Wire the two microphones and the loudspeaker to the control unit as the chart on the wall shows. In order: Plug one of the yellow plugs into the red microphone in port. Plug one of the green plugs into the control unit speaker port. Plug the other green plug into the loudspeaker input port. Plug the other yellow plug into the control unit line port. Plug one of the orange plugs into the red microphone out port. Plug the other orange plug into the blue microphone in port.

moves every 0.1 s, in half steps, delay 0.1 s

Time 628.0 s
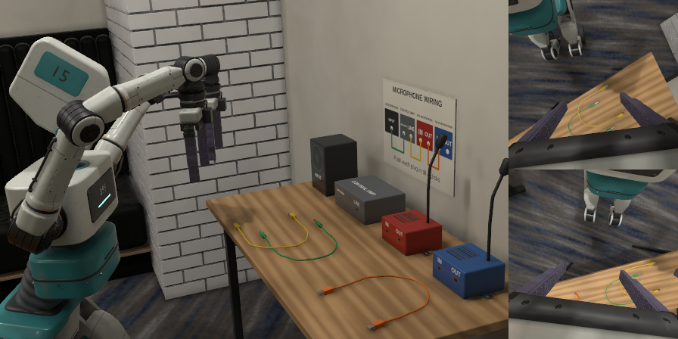C518 R453621645500600500510500599128e394573604 L458632724500600500510500599128e404587771

hold
R500496500 L500496500
R500484500e500484500 L500484500e500484500
R500468500e500466500 L500468500e500466500
R500454500e501458502 L500454500e500456500
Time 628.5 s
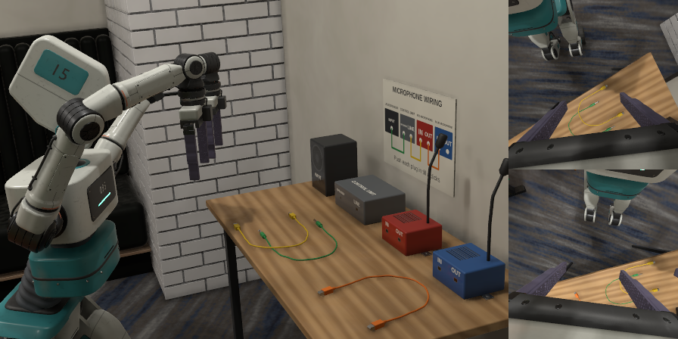C518 R453619645500600500510500599128e394572604 L458629724500600500510500599128e404586771

R500450500e501458504 L500450500e500456497
R500452500e501460502 L500452500e500456497
R500458500e500460500 L500458500e500458500
R500460500e500460500 L500460500e500460500
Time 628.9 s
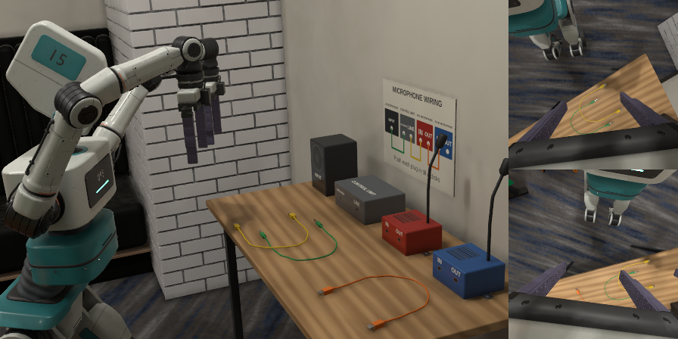C518 R453607645500600500510500599128e394561605 L458617724500600500510500599128e404574771

R500462500e500460500 L500462500e500460500
R500462500e500460500 L500462500e500460500
R500462500e499460498 L500462500e500460500
R500468500e499460496 L500468500e501464504
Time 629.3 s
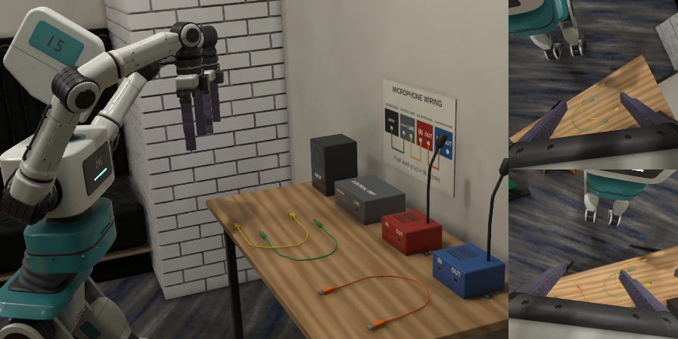C518 R453599645500600500510500599128e394554605 L458610724500600500510500599128e404567771

R500484500e499470496 L500484500e501476504
hold
hold
hold
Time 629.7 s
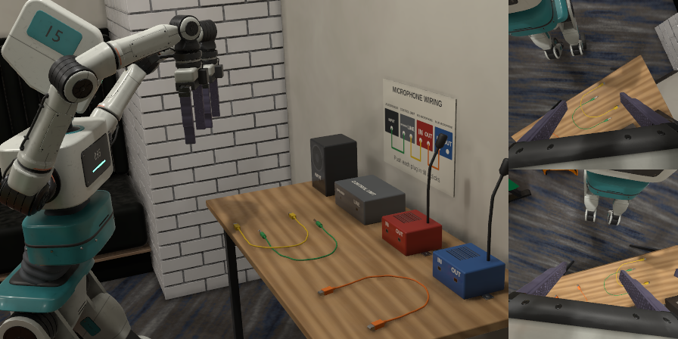C518 R453597645500600500510500599128e394548604 L458607724500600500510500599128e404562771

hold
R486510473500498497500e489498455
R471524444501496494500e477500408
R458532419501496492500e465508382
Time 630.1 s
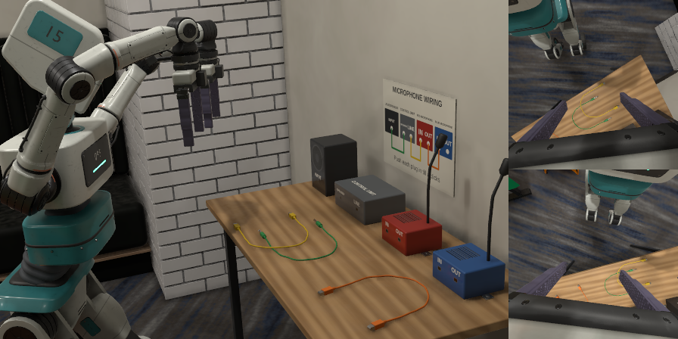C518 R450599640502600500509500600128e391548594 L458607724500600500510500599128e404562771

R452536411500496490500e458520374
R449538408498496491500e452528379
R449538405498494491500e452544382
R448540403498494491500e448556388
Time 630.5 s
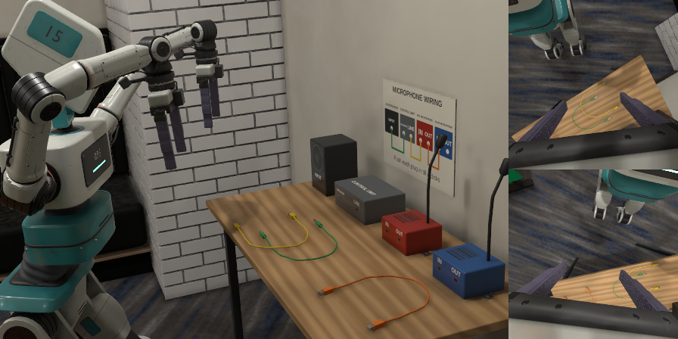C518 R441606622509600500506500600128e383552574 L458607724500600500510500599128e404562771

R449542405498496491500e451572394
R449540405498496491500
R448540403499494493500e442590411
R448540403500494490500e438604419
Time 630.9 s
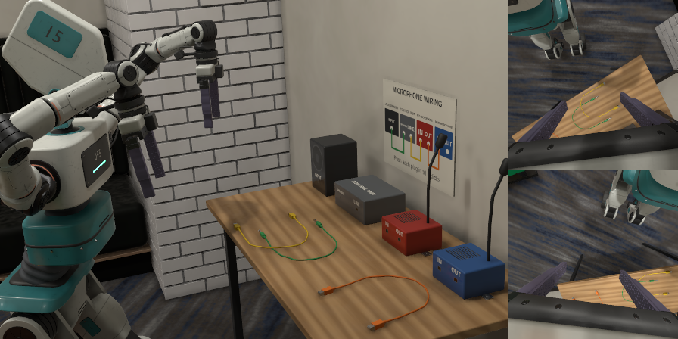C518 R430615601517598500502500600128e372567550 L458607724500600500510500599128e404562771

R449540405500494490500e437614430
R449540405498494491500e439622446
R449540405499496493500e438628460
R448540403499496493500
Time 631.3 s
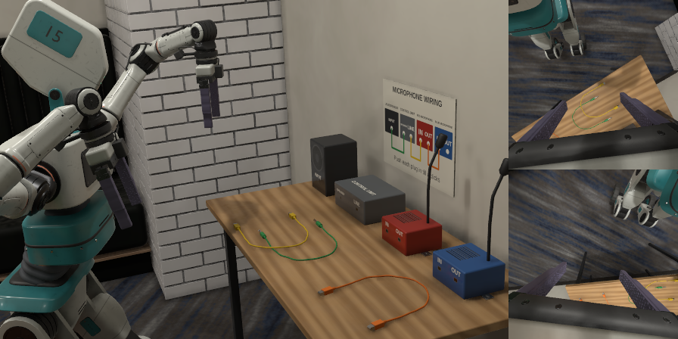C518 R419624581526597501497499600128e357592534 L458607724500600500510500599128e404562771

R449540405499496493500
R454538414499496493500e427598505
R460532424498496494500e424566514
R467524439497496497500e438540516
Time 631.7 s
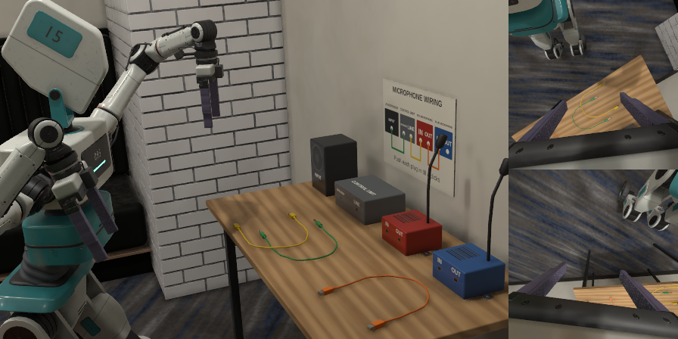C518 R408633559533594503494499600128e337622533 L458607724500600500510500599128e404562771

R476516458e459526513
R488508479499500498500e481512508
R497502493e493502503 L500500500
hold
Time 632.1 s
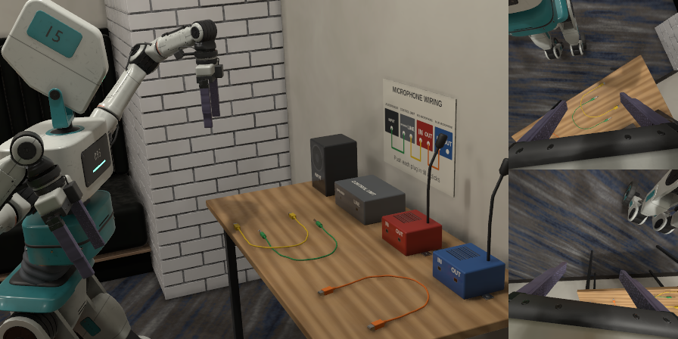C518 R404635554535594503493500600128e331625535 L458607724500600500510500599128e404562771

hold
hold
B506500503
B517500507
B530500513
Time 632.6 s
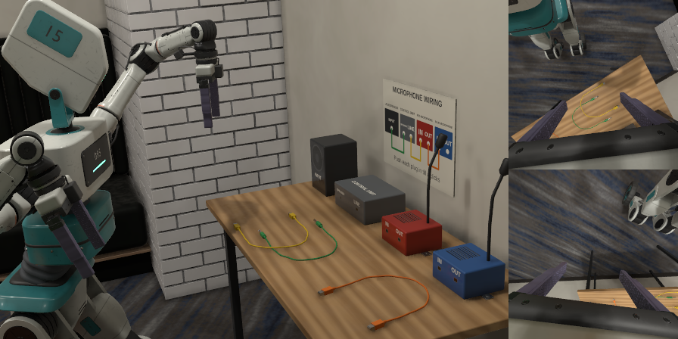C518 R406635554535594503492500600128e335625535 L458606725500600500510500600128e406562772

B541501517
B550501521
B557501524
R503502500 B562501527
